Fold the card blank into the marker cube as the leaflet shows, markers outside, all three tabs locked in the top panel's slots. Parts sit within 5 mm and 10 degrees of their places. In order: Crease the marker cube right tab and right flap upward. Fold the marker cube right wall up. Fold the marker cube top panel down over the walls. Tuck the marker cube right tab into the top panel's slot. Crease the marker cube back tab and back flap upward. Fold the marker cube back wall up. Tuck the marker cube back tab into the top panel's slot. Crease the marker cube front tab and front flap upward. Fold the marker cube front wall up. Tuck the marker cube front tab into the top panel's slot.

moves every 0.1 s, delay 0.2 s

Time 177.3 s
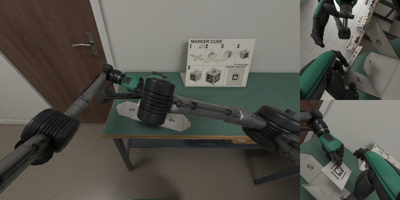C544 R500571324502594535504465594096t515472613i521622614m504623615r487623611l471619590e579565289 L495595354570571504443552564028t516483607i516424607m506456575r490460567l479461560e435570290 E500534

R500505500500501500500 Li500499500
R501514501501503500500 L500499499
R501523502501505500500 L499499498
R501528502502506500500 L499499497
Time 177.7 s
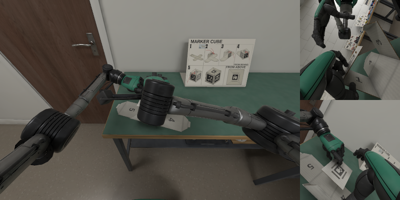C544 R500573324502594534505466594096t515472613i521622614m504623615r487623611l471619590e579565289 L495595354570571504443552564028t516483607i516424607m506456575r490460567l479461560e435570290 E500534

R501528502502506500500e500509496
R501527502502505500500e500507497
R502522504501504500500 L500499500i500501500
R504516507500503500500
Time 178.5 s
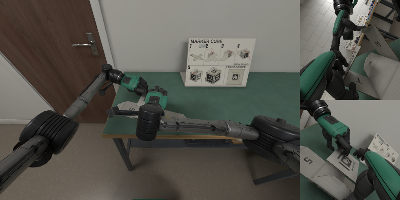C544 R502590329506593536516463592096t515472613i521622614m504623615r487623611l471619590e580571285 L494594353570571504443552564028t516483607i516423607m506456575r490460567l479461560e434571290 E500534

R506498517491502502500
R506500516489503502500 Li500501501
R506503514488503503500
R505505512488502503500
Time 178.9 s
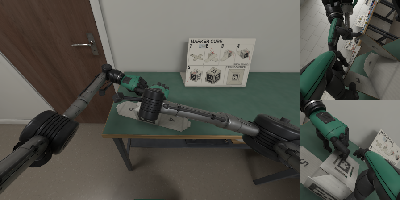C544 R504590335505597526519474595096t515471613i521622614m504623615r487623611l471619590e580570286 L494594353570571504443552564028t516483607i516424607m506456575r490460567l479461560e434571290 E500534

R504507508488502503500
R502507505488501503500e498498501
R501505502492500502500
R500502501497500501500 Li500499499
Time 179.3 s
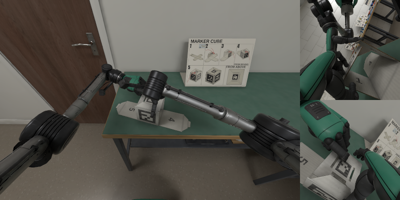C544 R506593339502600507523493597096t515471613i521622614m504623615r487623611l471619590e578571286 L494594353570571504443552564028t516483607i516424608m506456575r490460567l479461560e434571290 E500534

hold
R500499500500500500500
hold
hold
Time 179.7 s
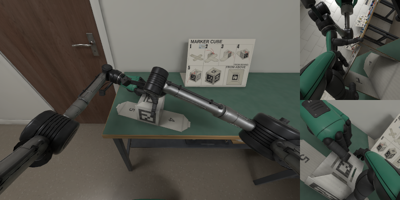C544 R506594340500600502523498597096t515471613i521622614m504623615r487623611l471619590e578570286 L494594353570571504443552564028t516483607i516423607m506456575r490460567l479461560e434571290 E500534

hold
hold
R501500499
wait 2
R500499500t500501500m500499500l500502498 Li500501500
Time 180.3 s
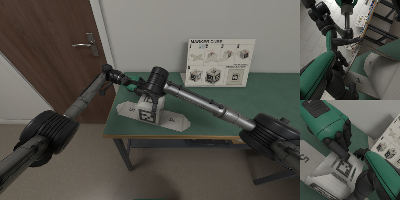C544 R506594339500600502522498597096t515471613i521622614m504623615r487623611l471619590e578570286 L494594353570571504443552564028t516483607i516423607m506456575r490460567l479461560e434571290 E500534

R499499499t500505504i500496504m500494504r500496503l501498502
R499498499 L500499500
R500498499t501504503i500494504r500496503
R500498499m500497502r500496503l500497503
R500498499l500497503 L500499499
Rt500502501l500497503
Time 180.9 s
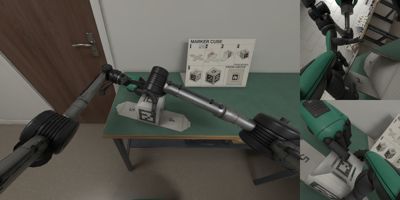C544 R506593339500600502522498597096t515476617i521618617m504617619r487619614l472617592e578570286 L494594353570571504443552564028t516483607i516424607m506456575r490460567l479461560e434571290 E500534

Rt500506502i500495502m500498500 Li500500501
Rt500520506i500488505m500493502
Rt501530507i500483506m500491502l500499501
Rt501520505i500488504r500493504l500493505
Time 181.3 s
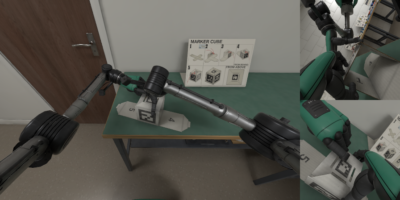C544 R506593339500600502522498597096t515479618i521615619m504615620r488616616l472614595e578570287 L494594353570571504443552564028t516483607i516424607m506456575r490460567l479461560e434571290 E500534

Rt500511503i500490504m500497502r500492505l500492506
Rt500505501i500495502m500499501r500497502l500497502
Rt500501500i500499500m500499500r500504497l500505497 L500500501i500500499
Rt499500500i500500499m500501499r500507495l500507495
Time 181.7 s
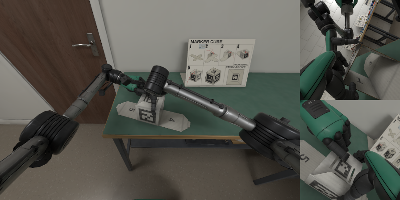C544 R506593339500600502522498597096t515487621i521611620m504610622r488611620l472608600e578570287 L494594353570571504443552564028t516483607i516424608m506456575r490460567l479461560e434571290 E500534

Rt501499499i500501499m500502498r500506496
Rt500499500m500501499
Rt502500500
Rt499500500l500501499
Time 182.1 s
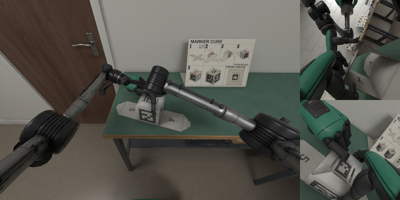C544 R506593339500600502522498597096t515486621i521613619m504611621r488615616l472612597e578570286 L494594353570571504443552564028t516483607i516424607m506456575r490460567l479461560e434571290 E500534

Rt498501500
Rt500501500
Rt498501500
Rt501500500
R500500500t501500500 L500499500
Rt501501500
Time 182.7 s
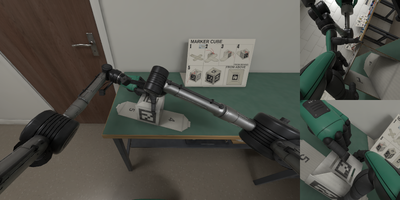C544 R506593339500600502522498597096t514485620i521613619m504611621r487617615l472614595e578570286 L494594353570571504443552564028t516483607i516424607m506456575r490460567l479461560e434571290 E500534

Rt498501500 L501498500
Rt501500500
Rt501500500 L500498500
Rt501500500
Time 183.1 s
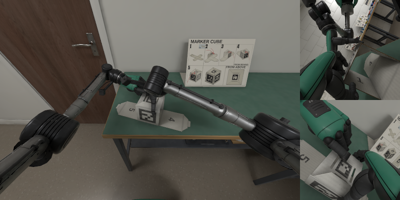C544 R506593339500600502522498597096t514486620i521613619m504611621r487617615l472614595e578570286 L495594353570571504443552564028t516483607i516424607m506456575r490460567l479461560e434571290 E500534

Rt498501500
L500500500
hold
Rt502500500
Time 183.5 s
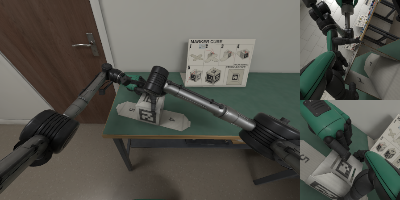C544 R506593339500600502522498597096t514486620i521613619m504611621r487617615l472614595e578570286 L494593353570571504443552564028t516483607i516424607m506456575r490460567l479461560e434571290 E500534

hold
Rt507498499i500501499m500502499r500502499l500501499 L499497498500502500500
R500499501t501498499 L496492495500504500500e496494502
Rt501499499m500501499 L494489487500507500500e490497500
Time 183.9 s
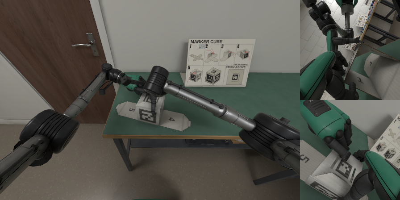C544 R506593339500600502522498597096t515485620i521613619m504611621r487617615l472615595e578570286 L494593353570571503444552564028t516483607i516424607m506456575r490460567l479461560e434570290 E500534

Rt500499500 L491489477500510500500e486505495
R500500500t500500501 L492493471500511500500e486512492
L493498472499509500500
L495502477499506500500
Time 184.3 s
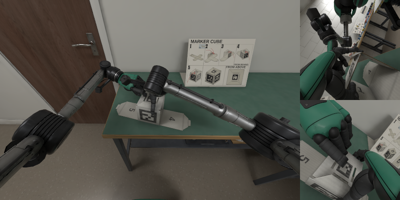C544 R506593339500600502522498597096t517484619i521614618m504613620r487619614l472615594e578570287 L492590348570572497450552569028t516483607i516424607m506456575r490460567l479461560e430570289 E500534

Rt497501500 L498504485
Rt498501500 L500504493
Rt501501499
Rt502501499
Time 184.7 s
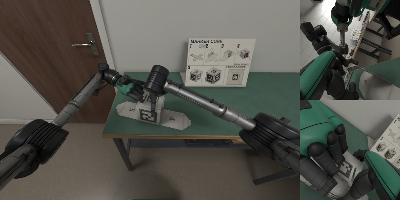C544 R506593339500600502522498597096t516484620i521614618m504613619r487619614l472615594e578570287 L490590338569572491456552573028t516483607i516424607m506456575r490460567l479461560e426575285 E500534

Rt497501499
Rt497500500
Rt502500501 L501501500
Rt500501501 L501503500
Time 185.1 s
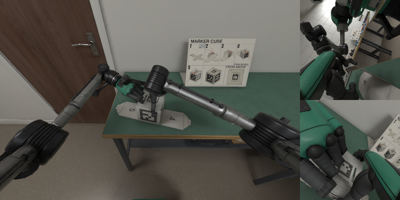C544 R506593339500600502522498597096t515484618i521614618m504613619r487619614l472615594e578570287 L490590337569572490456552573028t516483607i516424607m506456575r490460567l479461560e425576285 E500534

Rt499500501 L502504501
Rt499500500 L502504502
Rt499500500 L501503502
Rt500501500
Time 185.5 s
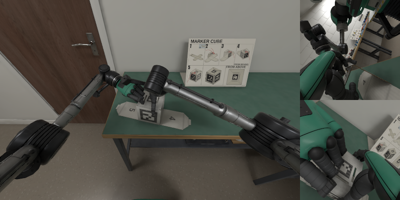C544 R506593339500600502522498597096t515484619i521614618m504613619r487619614l472615594e578570287 L491592338569572490456552573028t516483607i516424607m506456575r490460567l479461560e426576285 E500534

Rt497501500 Li500500501
hold
hold
hold
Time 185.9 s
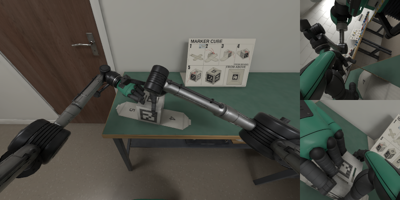C544 R506593339500600502522498597096t513485619i521614618m504613619r487619614l472615594e578570287 L491592338569572490456552573028t516483607i516423607m506456575r490460567l479461560e427576285 E500534

L501501501
L501502501i500501500
L501503501
Ri500501500m500501500 L500503501
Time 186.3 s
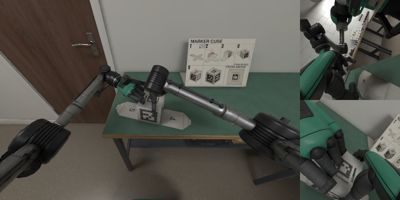C544 R506593339500600502522498597096t512485619i521614618m504613619r487619614l472615594e578570287 L491592339569572490456552573028t516483607i516423608m506456575r490460567l479461560e427576286 E500534

Rt500497499i500502499m500503499 L500503501
hold
Rt501495498m500503499 L501503500
Rt501495498i500501499m500503499 Li500503500
Rt501495499i500501500
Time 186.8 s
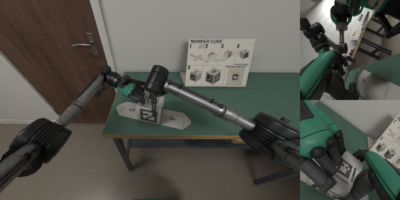C544 R506593339500600502522498597096t512483619i521616617m504615619r487619614l472615594e578570287 L491593339569571490456553573029t516483607i516422608m506456575r490460567l479461560e428575286 E500534

Rt502496499
Rt502497499i500501500 Li500504500
L500501500
L500498500
L499495501
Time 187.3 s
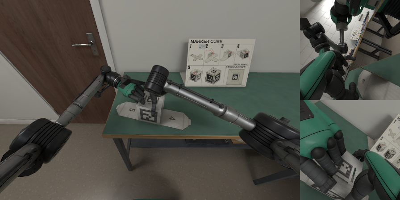C544 R506593339500600502522498597096t515477617i521617617m504618618r487619614l472615594e578570287 L491593339569571490456553573029t516483607i516422607m506456575r490460567l479461560e428575286 E500534

L498493501i500503500
L498494500i500499500
hold
Li500498500
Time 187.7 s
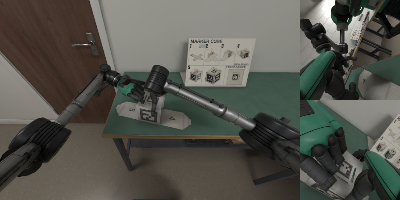C544 R506593339500600502522498597096t515476616i521618617m504618618r487619614l472615594e578570286 L490591339569572490456552573027t516483607i516426607m506456575r490460567l479461560e427575286 E500534

hold
Rt500501501i500497502m500498502r500497502l500498502 L498500501i500499500
Rt500505503i500495503m500496503r500495503l500496503 L488498506
Ri500495503m500496503r500495503l500496503 L478497510
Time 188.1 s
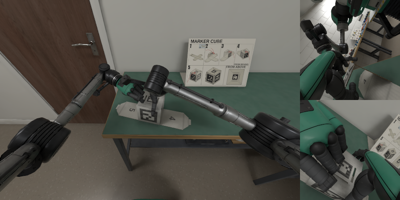C544 R506593339500600502522498597096t515476616i521618617m504618618r487619614l472615594e578570287 L490591339569572490456552573028t516483607i516424608m506456575r490460567l479461560e427575286 E500534

Rt500504502m500496502r500497502l500496503 L475500509499495505500
Rt500502501m500498502 L477504506498491509500
Rt500499499m500500501r500499501 L482506502497489512500
Rt500499499m500499500 L488508499497488512500
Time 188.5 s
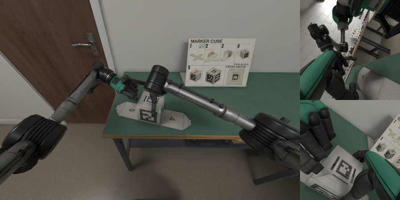C544 R506593339500600502522498597096t515481619i521613620m504613621r487614618l472611598e578570286 L481591343566575493450551570028t516483607i516424608m506456575r490460567l479461560e425572287 E500534

Rt500501500i500499501m500499500 L492509498497488512500e479504487
L494509497497488512500
R501500500500497500500t500501501 L494509497497488512500
R502500500500494500500 L494510497498488512500
